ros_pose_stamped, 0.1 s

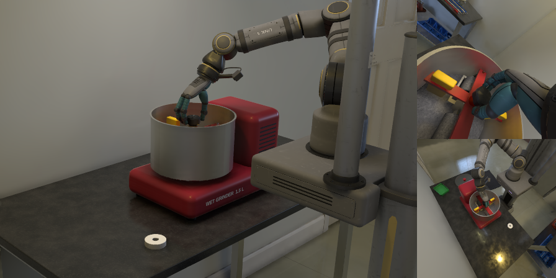R 455 97 231, 0 0 -100, 21 98 0, 46, tips 13 10 104, 20 68 105, 6 69 105. Base. Camera -670 1234 731, 65 -69 -33, -72 -69 4
pose: {position: {x: 0.4555, y: 0.0975, z: 0.2313}, orientation: {x: 0.104, y: 0.995, z: 0.001, w: 0.000}}
gripper: {position: 0.0458}
thumb: {thumb_x: 0.0127, thumb_y: 0.0099, thumb_z: 0.1042}
index: {index_x: 0.0202, index_y: 0.0679, index_z: 0.1053}
middle: {middle_x: 0.0059, middle_y: 0.0688, middle_z: 0.1048}
base: {forward: 0.0000, left: 0.0000, turn_left: 0.000}

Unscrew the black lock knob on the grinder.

pose: {position: {x: 0.4556, y: 0.0984, z: 0.2310}, orientation: {x: 0.101, y: 0.995, z: 0.001, w: 0.000}}
gripper: {position: 0.0456}
thumb: {thumb_x: 0.0126, thumb_y: 0.0110, thumb_z: 0.1042}
index: {index_x: 0.0202, index_y: 0.0669, index_z: 0.1053}
middle: {middle_x: 0.0056, middle_y: 0.0687, middle_z: 0.1048}
